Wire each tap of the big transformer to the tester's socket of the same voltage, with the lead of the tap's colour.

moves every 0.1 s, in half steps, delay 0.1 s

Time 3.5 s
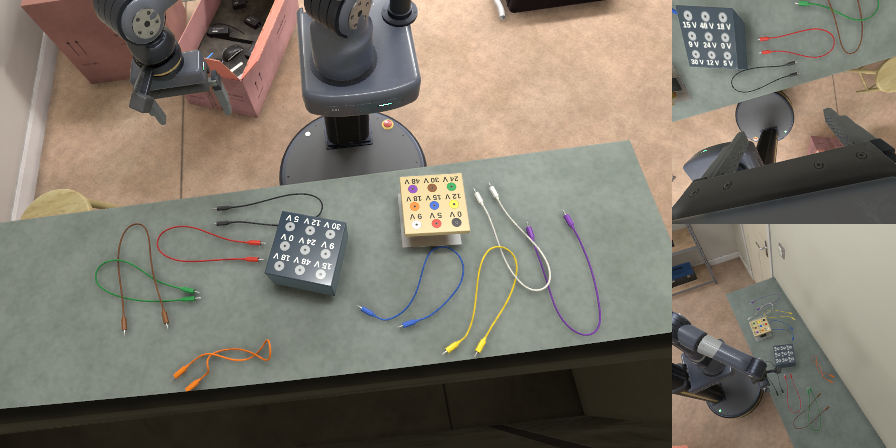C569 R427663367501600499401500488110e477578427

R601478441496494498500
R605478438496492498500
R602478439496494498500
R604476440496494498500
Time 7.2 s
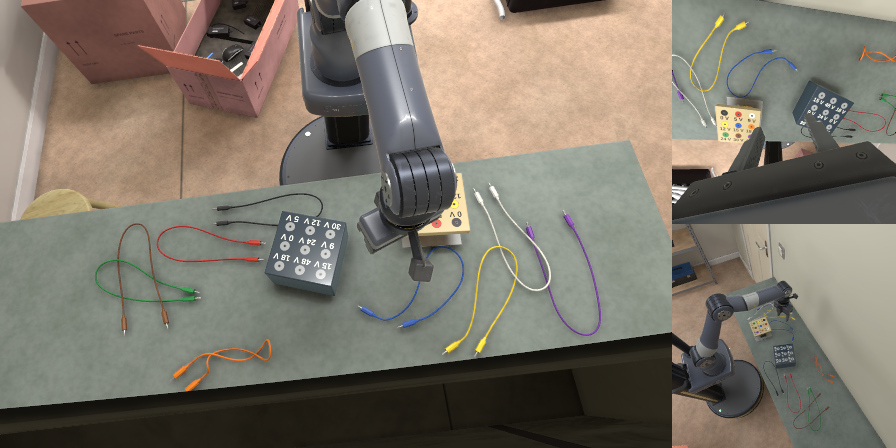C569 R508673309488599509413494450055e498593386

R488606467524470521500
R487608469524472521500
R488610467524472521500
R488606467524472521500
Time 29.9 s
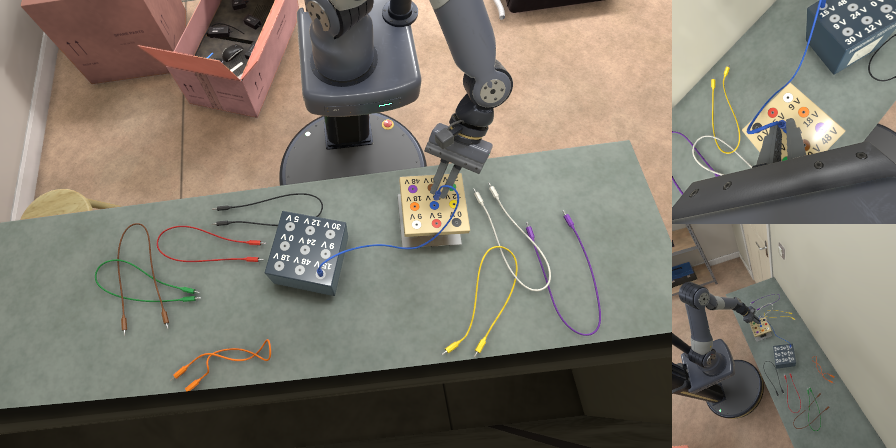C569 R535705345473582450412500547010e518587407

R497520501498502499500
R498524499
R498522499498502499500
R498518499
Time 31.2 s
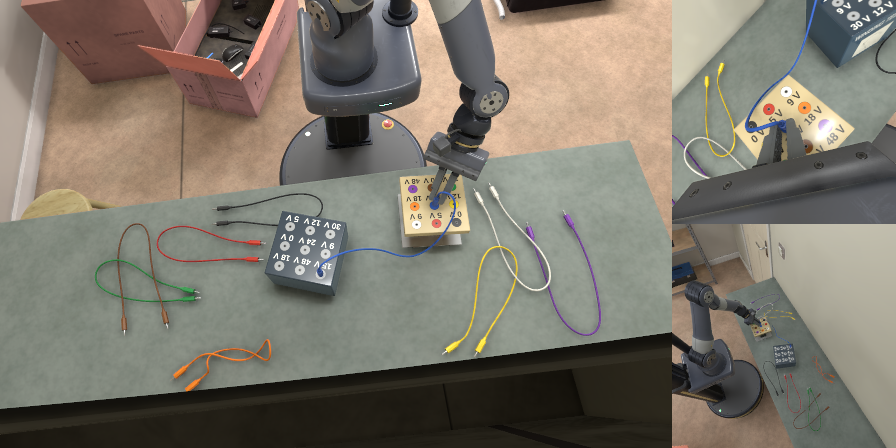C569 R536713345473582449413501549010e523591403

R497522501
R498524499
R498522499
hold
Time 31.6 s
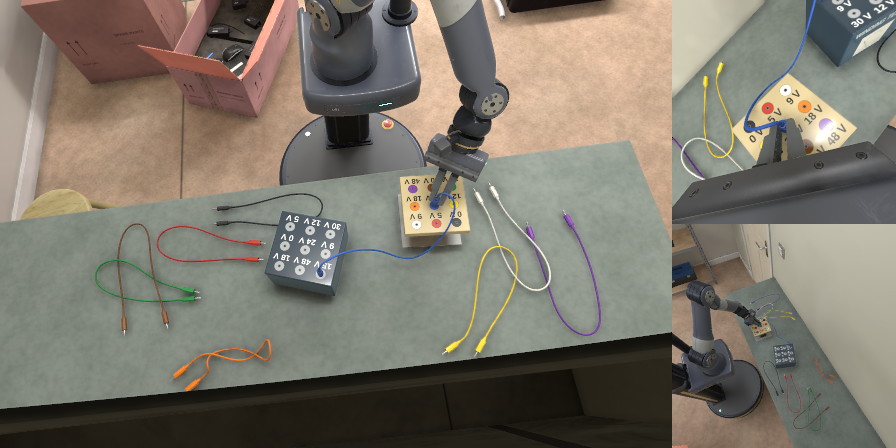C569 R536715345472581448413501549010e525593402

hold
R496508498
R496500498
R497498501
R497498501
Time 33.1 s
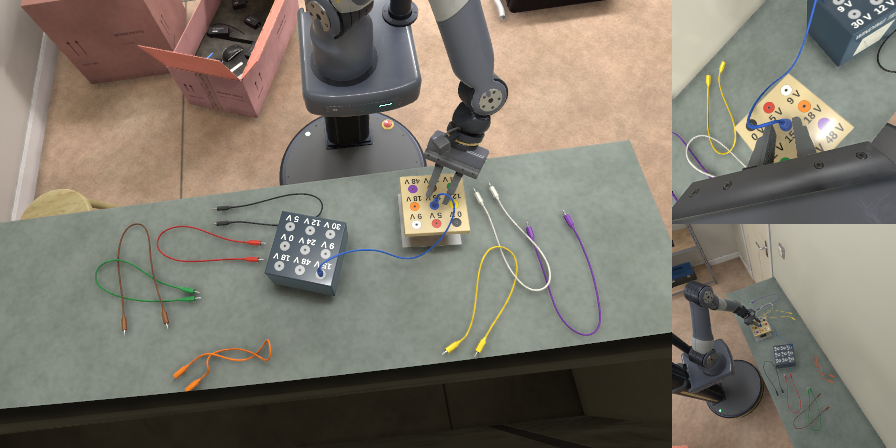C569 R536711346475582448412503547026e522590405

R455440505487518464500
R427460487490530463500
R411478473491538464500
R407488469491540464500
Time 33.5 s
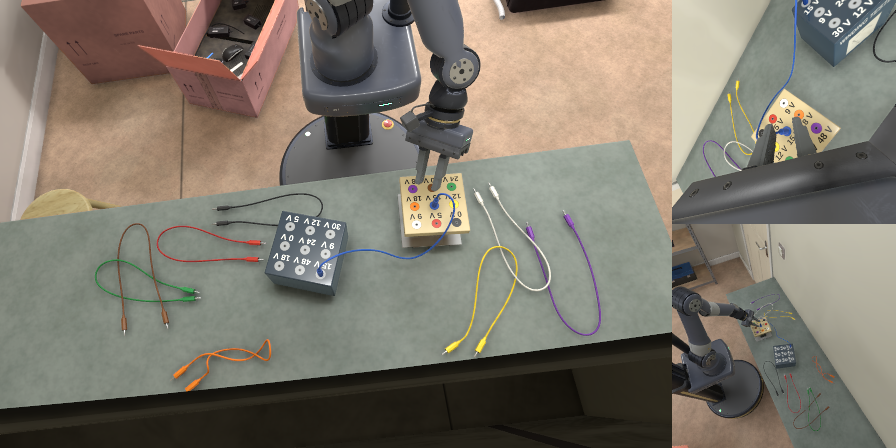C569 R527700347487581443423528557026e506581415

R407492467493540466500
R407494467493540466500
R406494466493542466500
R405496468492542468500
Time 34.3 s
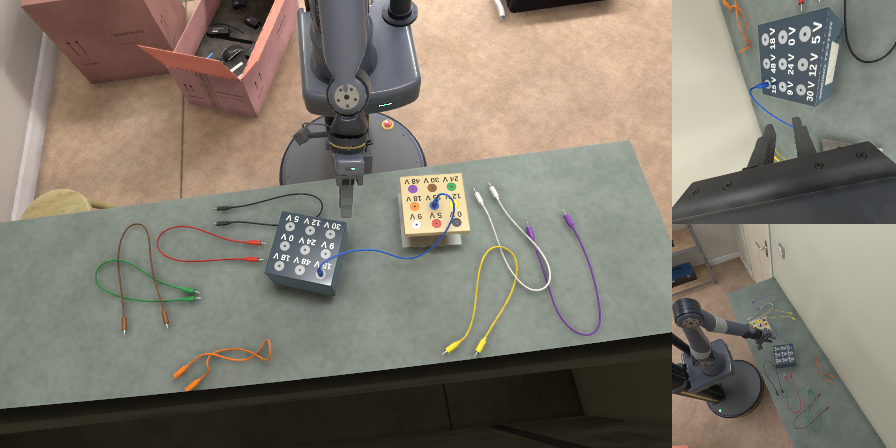C569 R487698333493579439492560580026e488580413

R462498488497516488500
R467498490498512490500
R467498490496512490500
R467498490496512490500
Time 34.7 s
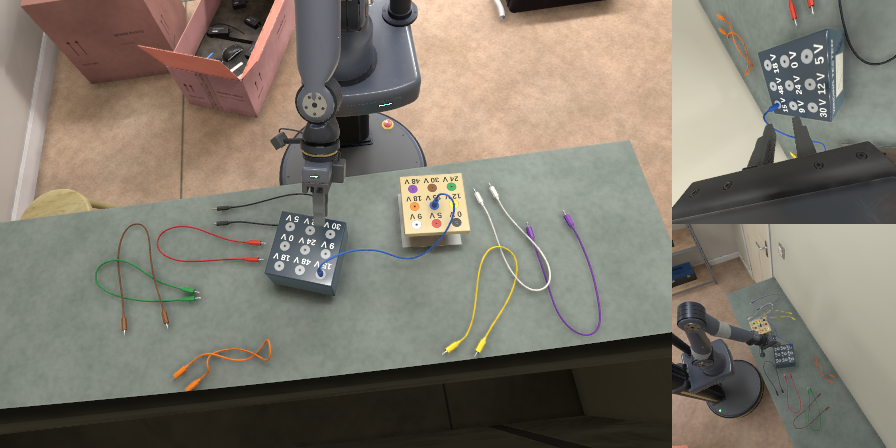C569 R477697329494578438511562578026e485581411

R458498486495516487500
R428498474490526476500
R399498466488534467500
R385500464488534462500
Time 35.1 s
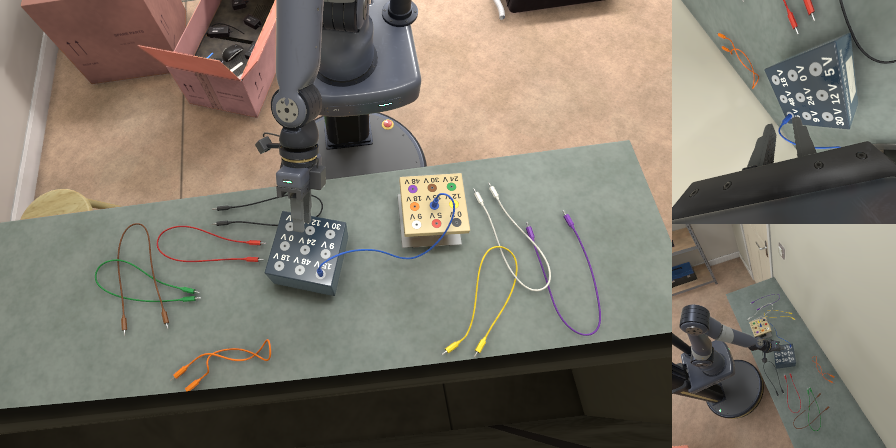C569 R466697325495576436530563572026e480582408

R379502462489534460500
R379506462489530460500
R383508463488526462500
R383514463490524463500
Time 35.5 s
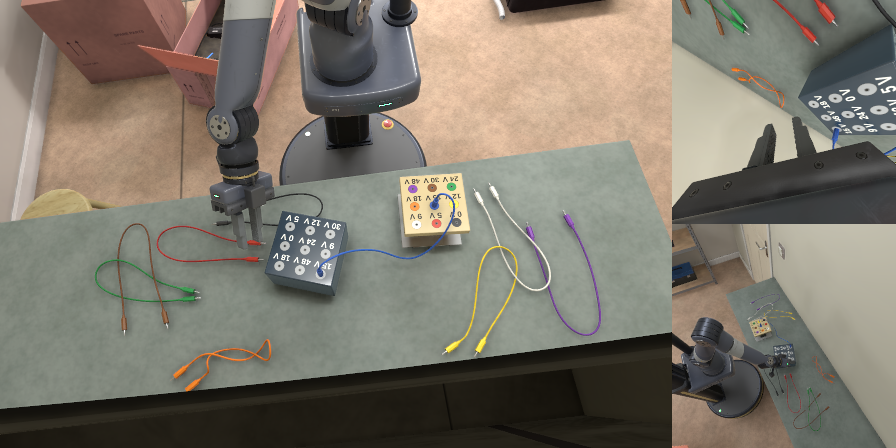C569 R441698317501571430564554556026e465588400

R386520462490520463500
R387528465491516464500
R390536466493512465500
R399548468494510467500
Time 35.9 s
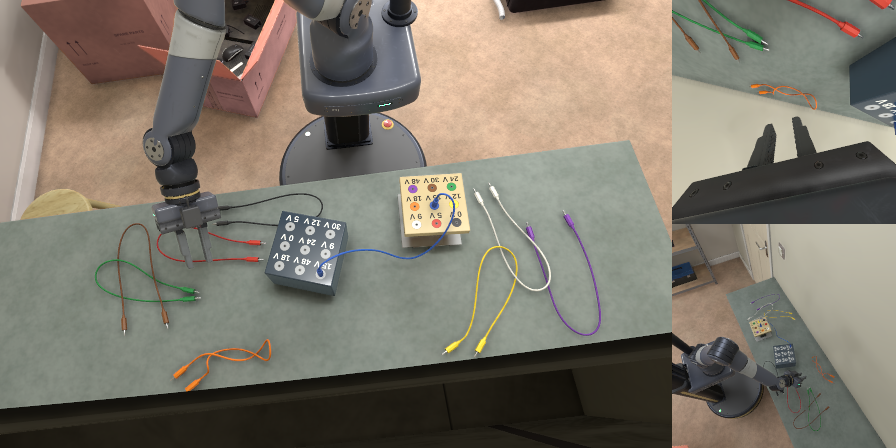C569 R415702308510565425584535541026e446600393

R404562470496508468500
R412572471498504469500
R420578475500500470500
R431578477501500477500
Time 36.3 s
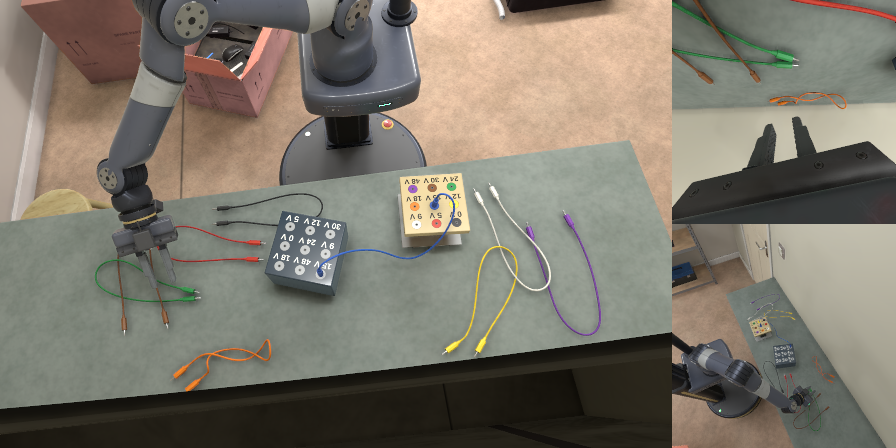C569 R393716301522559423592513536026e427623387

R447572482501500483500
R472552488
R491538496501500498500
R501514498
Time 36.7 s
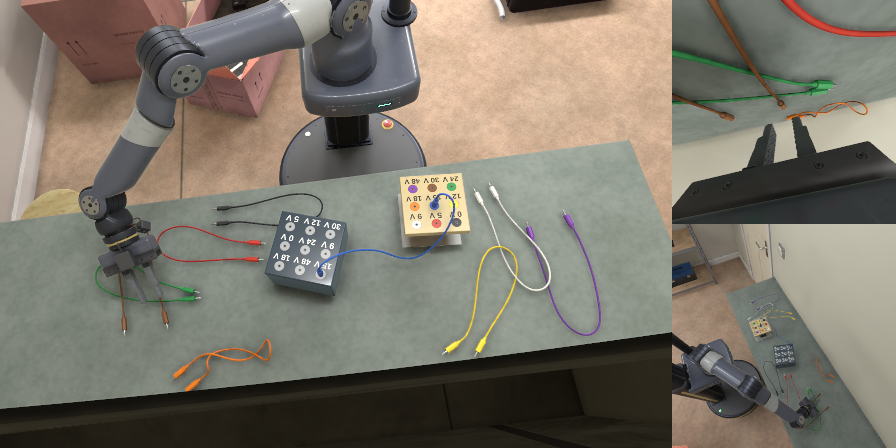C569 R382732297531557424593499537026e417648384

hold
R502498501
hold
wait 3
R504496502
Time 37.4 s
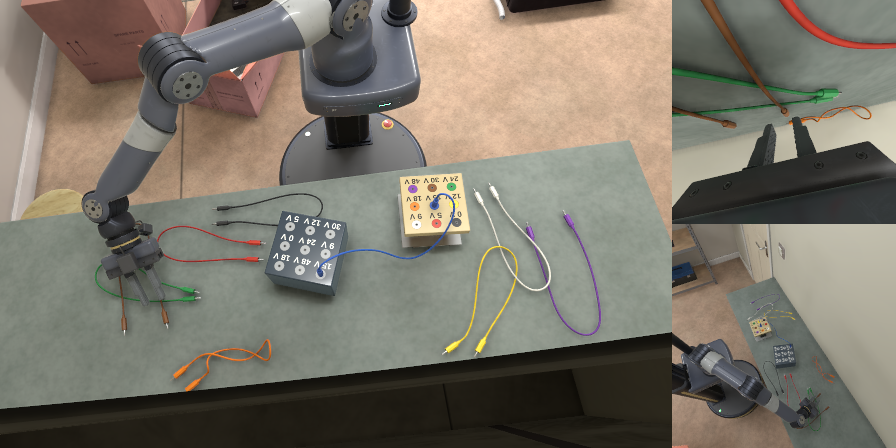C569 R381734297531557424593499537026e416650384

hold
hold
R502498501
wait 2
R507502488
R516506472
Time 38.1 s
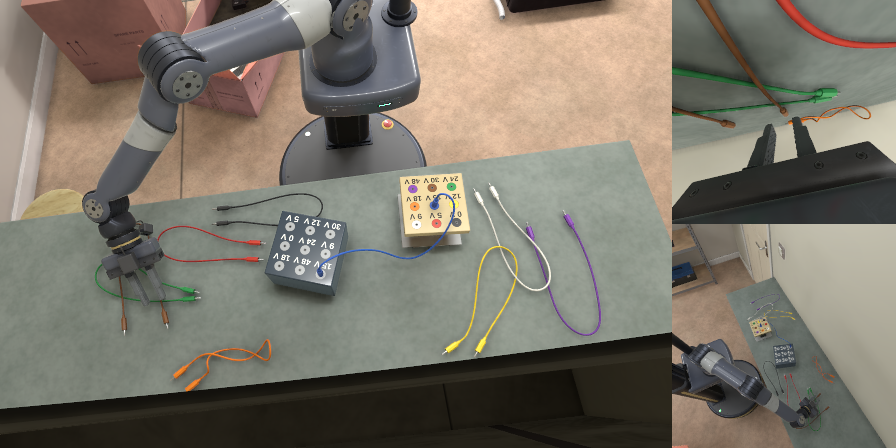C569 R382734297531557424593499537026e417649383

R519516465501500498500
R518524468
R513524479
R506520492
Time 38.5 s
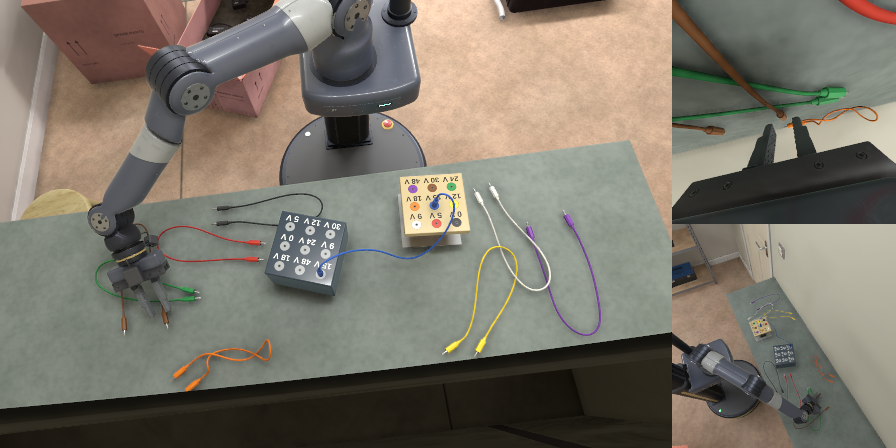C569 R385737290531557424593498537026e419655380

R503512499
R501504503
R501500503500500500474
hold
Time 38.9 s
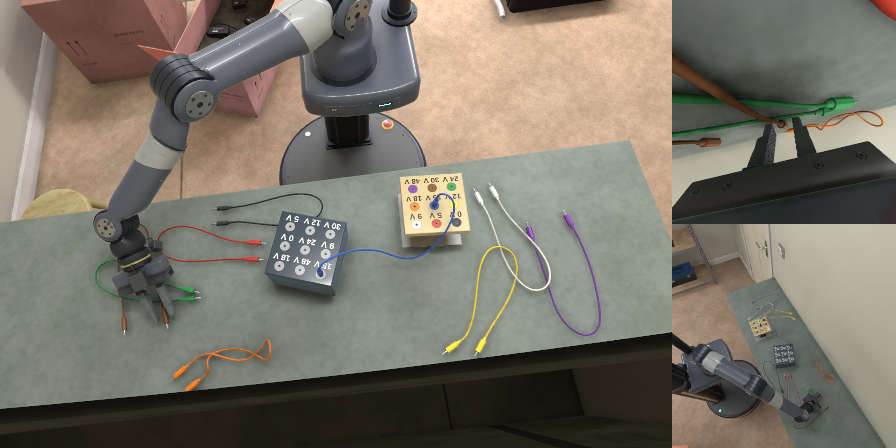C569 R386740289531557424593499537026e419658379

hold
hold
hold
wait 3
R503480503
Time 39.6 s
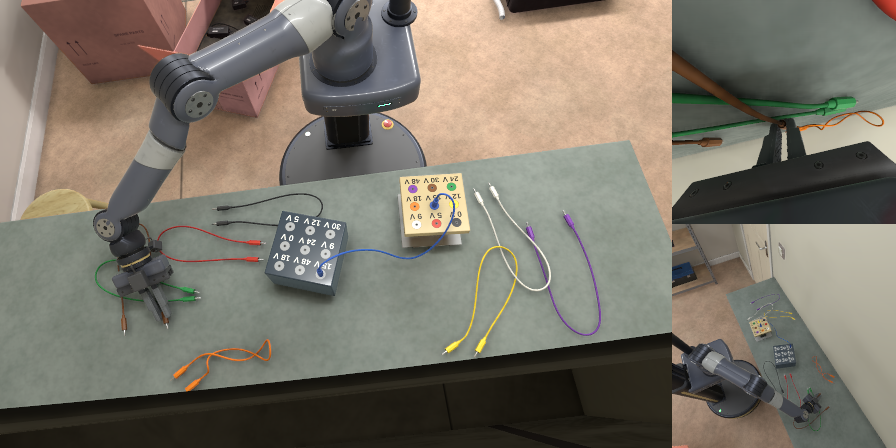C569 R385740289531557424593499537010e419658379

R497458507501496503500
R481430520501492507500
R468414534504488510500
R457400545505488515500
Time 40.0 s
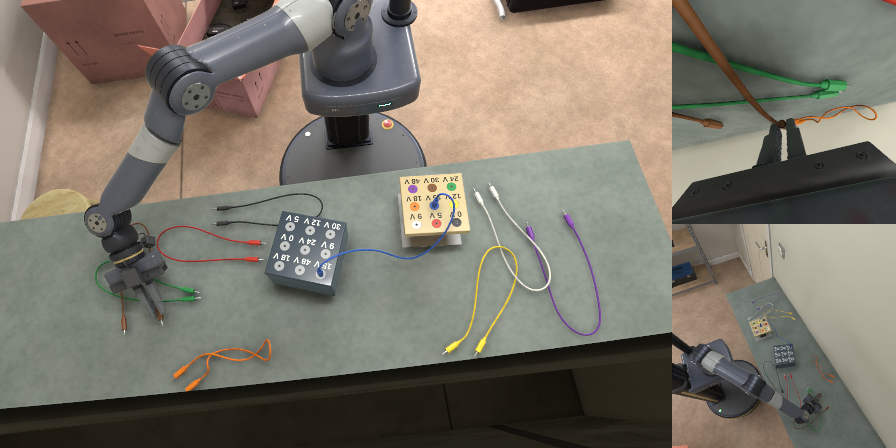C569 R384732291532558425592501539010e419652380

R453398550503488519500
R449400554501488522500
R447400553502490525500
R448400550502492525500
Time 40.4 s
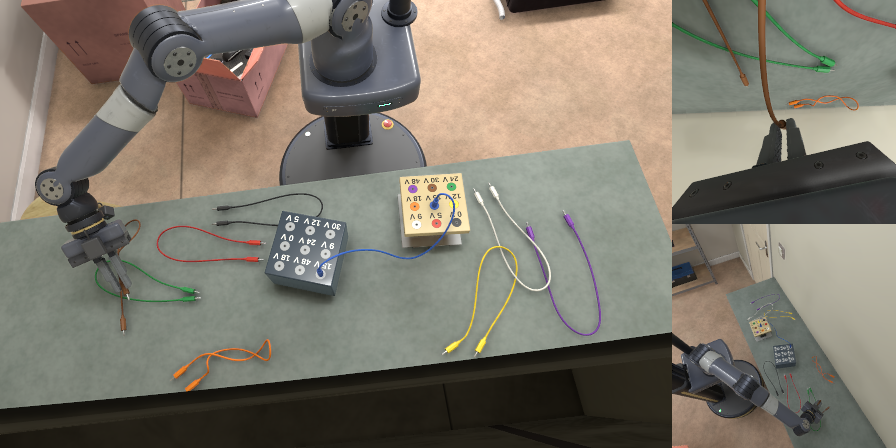C569 R373711302530564429587512548010e417638388

R450398551500494526500
R454396548498496530500
R457392545497498532500
R462388538497498533500
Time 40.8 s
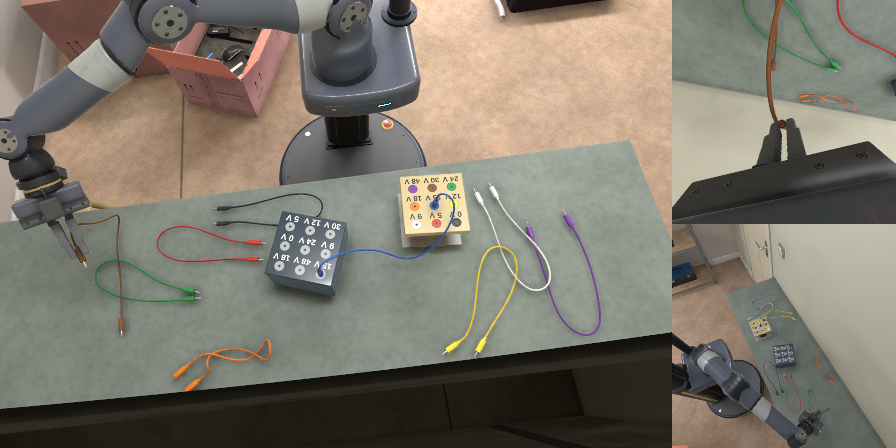C569 R362688313519570431580530552010e419624396

R465384535497498533500
R472378530497496533500
R477378523499494532500
R485376515500492530500
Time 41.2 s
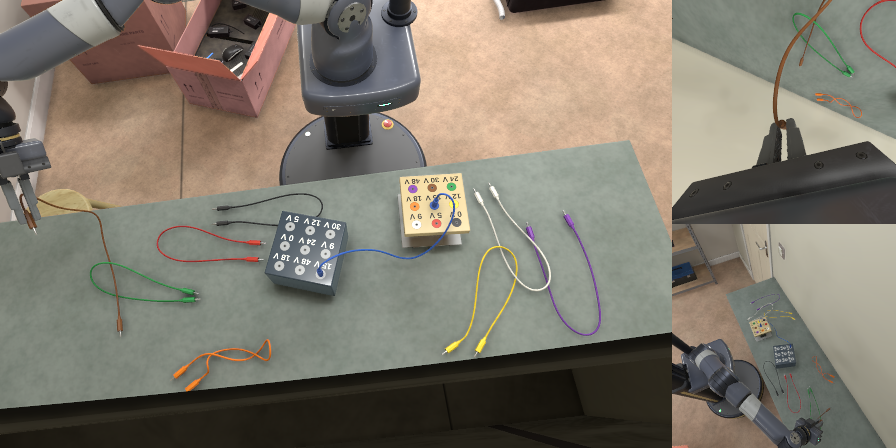C569 R354663320503571429569550552010e425611403

R497376507502490527500
R519380497504486526500
R543392486506484522500
R573406477507480518500
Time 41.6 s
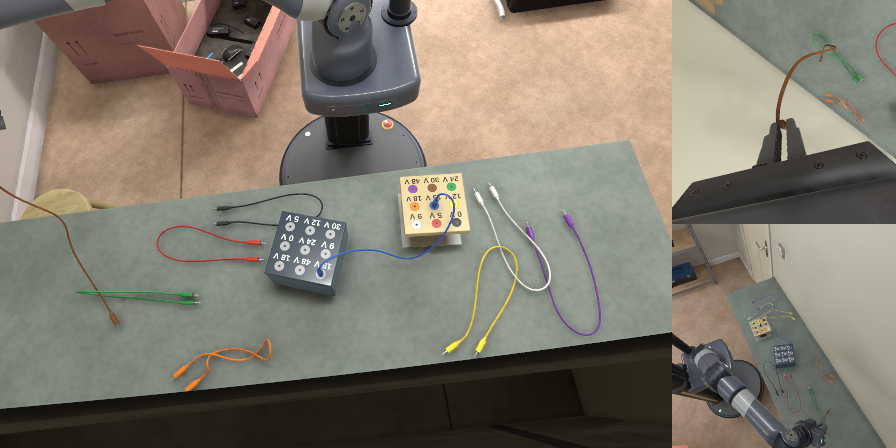C569 R353637322493571430553562558010e429606405

R593426470511478515500
R606440465512478514500
R613452463512476512500
R613464463515476511500
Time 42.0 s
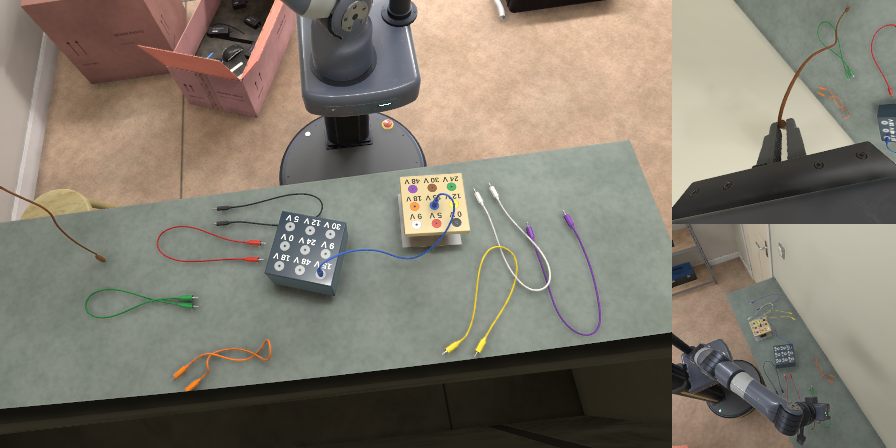C569 R372620315495576435534563570010e439599402

R615470464515476511500
R615474464515476511500
R618478463515476511500
R619480461515476511500
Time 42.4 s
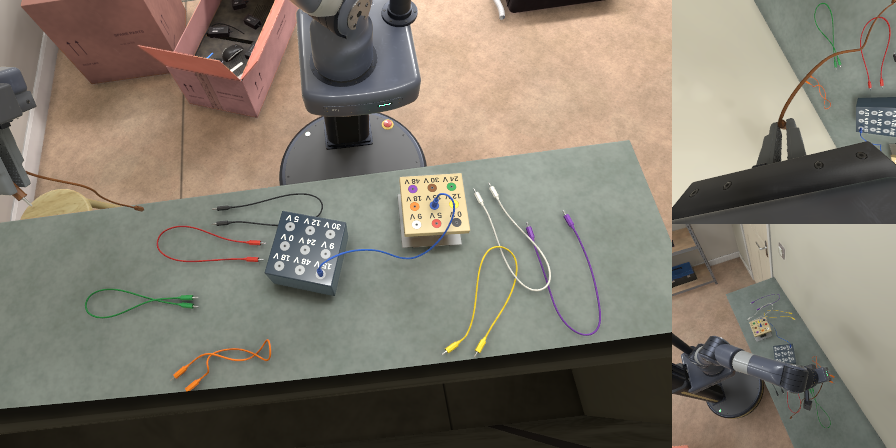C569 R396613307499582443515556581010e451594399

R617484465514478513500
R618486463511478515500
R620488464507478514500
R618490463505480515500
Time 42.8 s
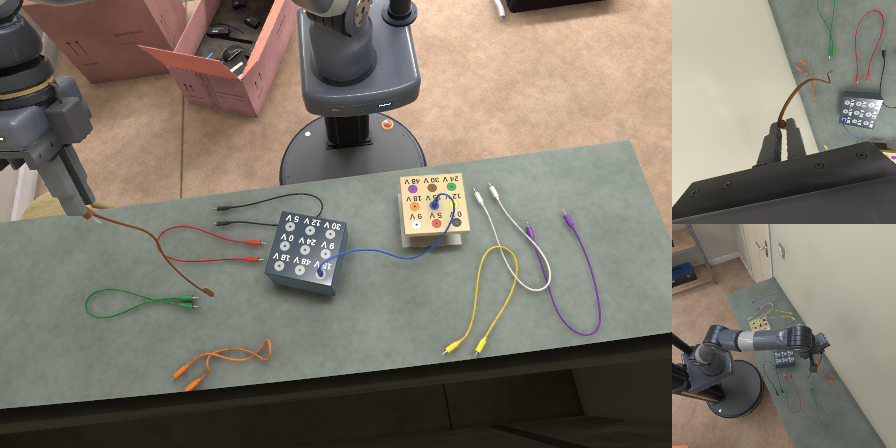C569 R422609299499588452495548588010e461592394

R618490463502480516500
R615492464499480517500
R618494463497480518500
R616496462495480517500
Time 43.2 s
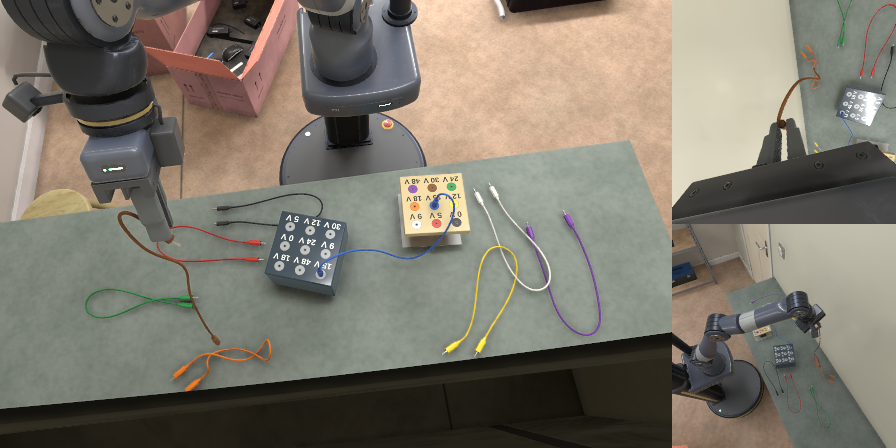C569 R448608290496588453476544586010e473591391

R610496466493480517500
R567498481493488510500
hold
hold
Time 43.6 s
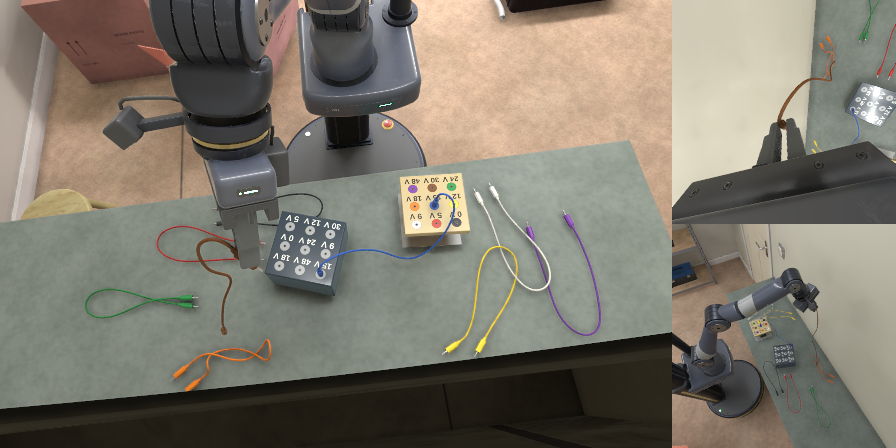C569 R470607283491586449460544580010e482590391

R497498503
hold
hold
hold
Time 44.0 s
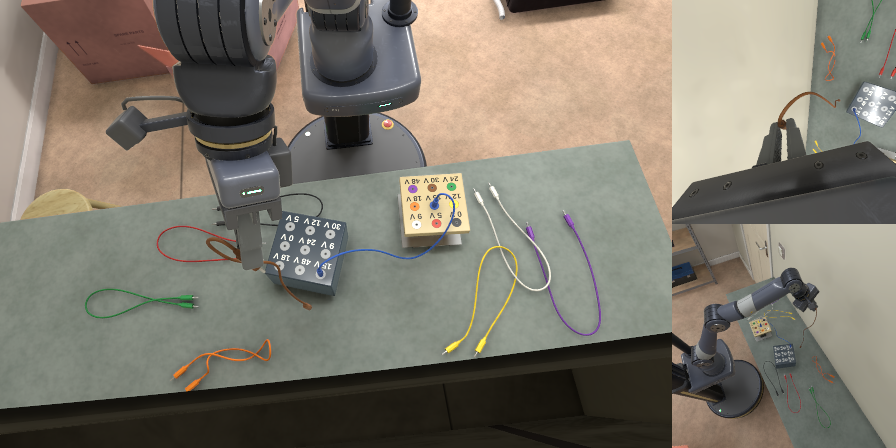C569 R469607283492585449460544580010e482590391

R497498503
hold
hold
hold
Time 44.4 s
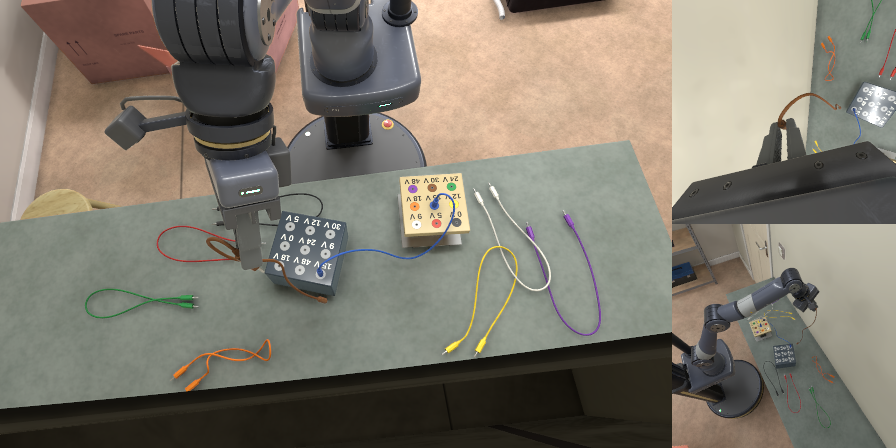C569 R469607283492585449460544580010e482590391

hold
hold
hold
hold
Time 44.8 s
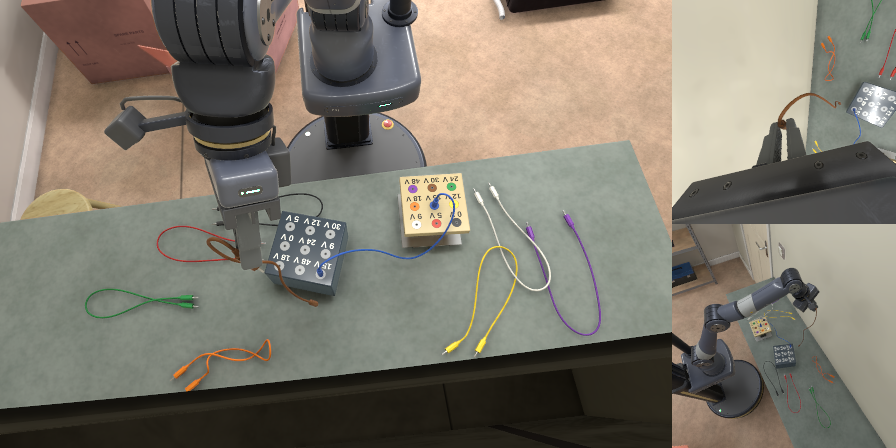C569 R469607283492585449460544580010e482590391

R549500486496492509500
R601502471490482518500
R626504464487478521500
R619506466488478519500
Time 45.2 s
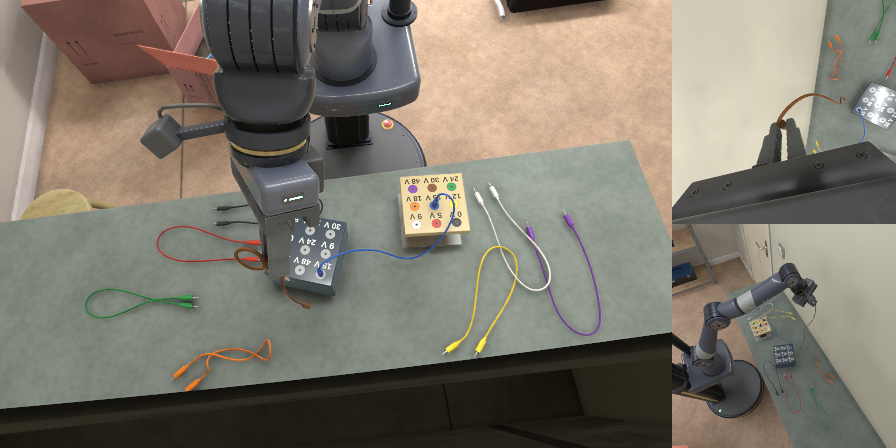C569 R476608281490584447455544577010e487590390

R618510468489476517500
R617516469489476517500
R617522471490478518500
R618530474494478519500
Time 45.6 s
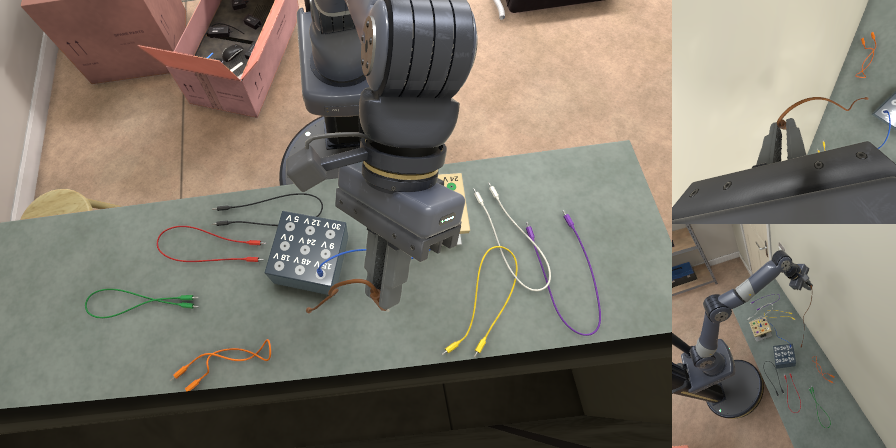C569 R506610272489576437434542562010e497592388

R610540477497478518500
R605552484498478519500
R591572495502480520500
R571588506506482522500
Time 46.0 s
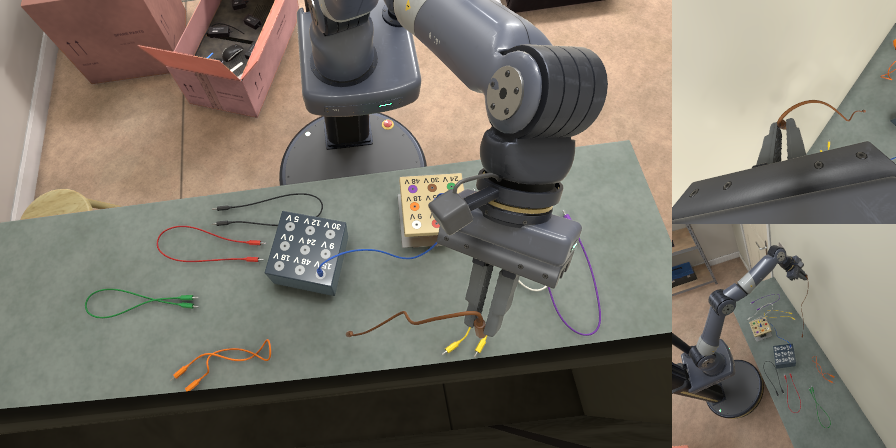C569 R531620267489573433419533549010e509599382

R542606520511486520500
R514612534514492517500
R500618546519498510500
R496616555522504505500
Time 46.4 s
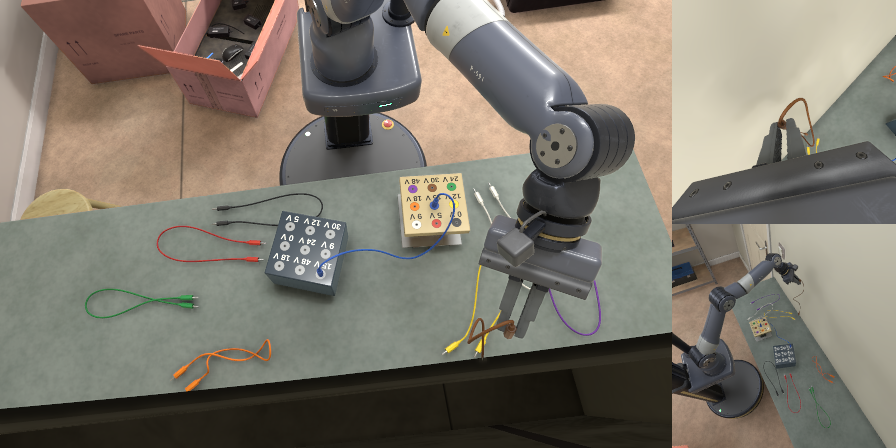C569 R542642270484576437411516542010e514600383

R493612567527508503500
R492600579529510504500
R492584596527512503500
R490564611523512503500
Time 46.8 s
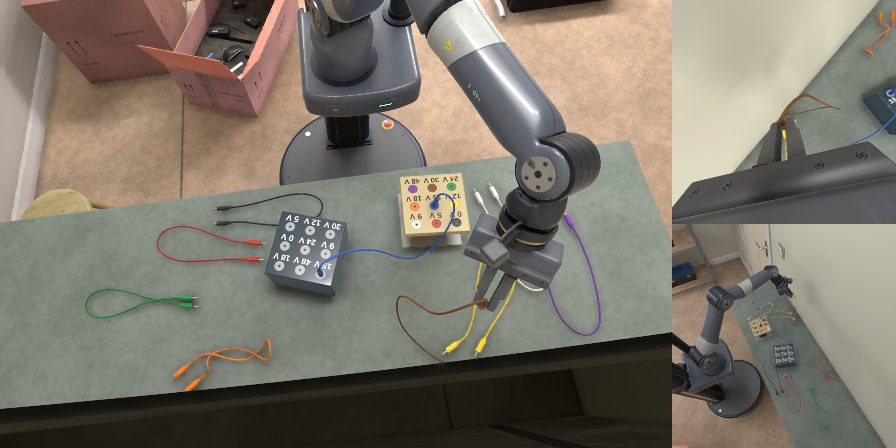C569 R541667284478586453412504548010e515599384

R489544619516512503500
R489532623510514502500
R489526623501514503500
R488528621495512502500
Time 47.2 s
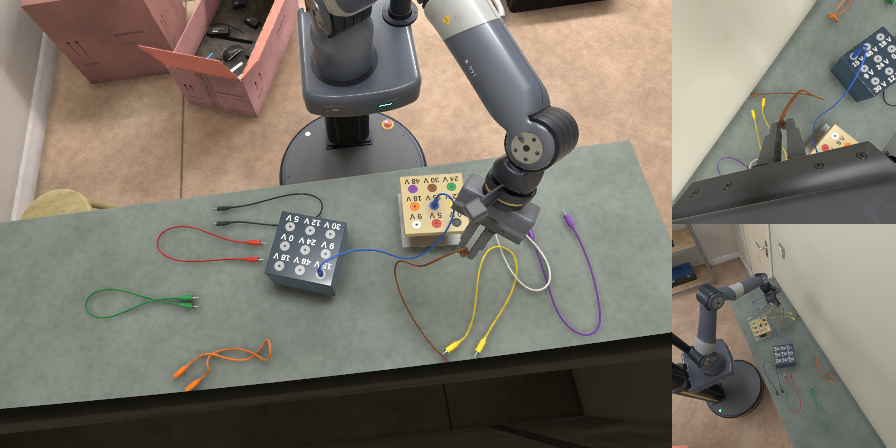C569 R539679309473590466417496556010e514592395

R489530617492510503500
R491534618490512502500
R490538615490512504500
R491546609491510505500
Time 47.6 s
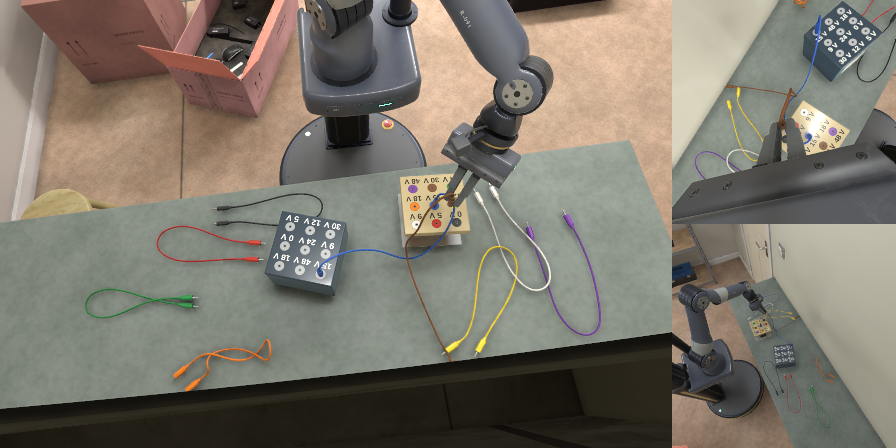C569 R537686335468587463423498563010e512585409

R493558584492506503500
R495570559495504502500
R496562529497504501500
R498544510498502499500
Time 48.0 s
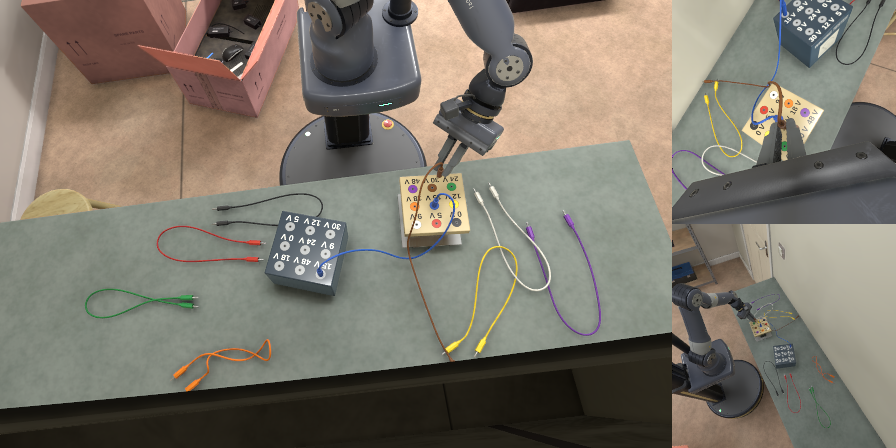C569 R536698354463583459426500567010e516585413

R499522502
R497506501
hold
hold
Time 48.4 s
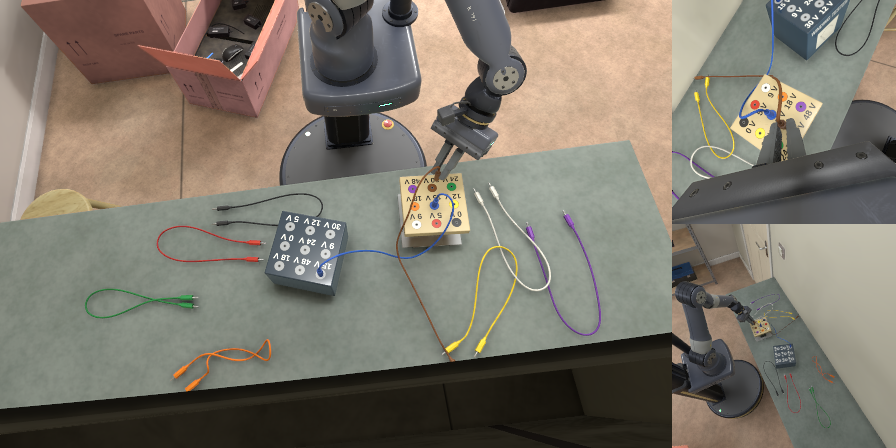C569 R536704355463583458426501568010e520587411

hold
hold
hold
R498498499
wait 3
R496512500499500502500
R494524499499498502500
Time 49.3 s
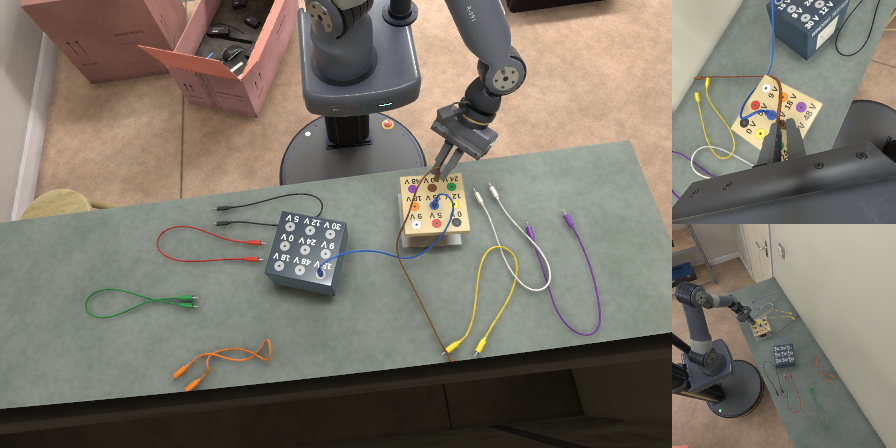C569 R535704355463583458426501568010e520587411

R496528500499498502500
R495526502499498502500
R496524500
R497518501
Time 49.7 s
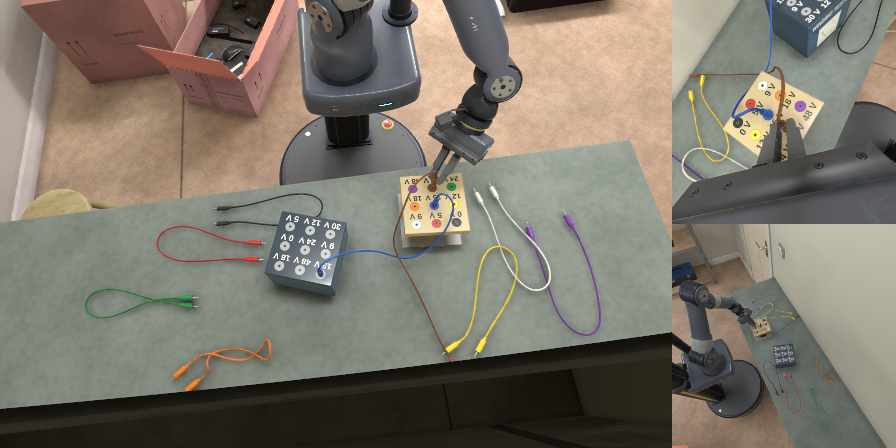C569 R535710355462582457426500567010e524590408

R497514501
R497512501
hold
hold
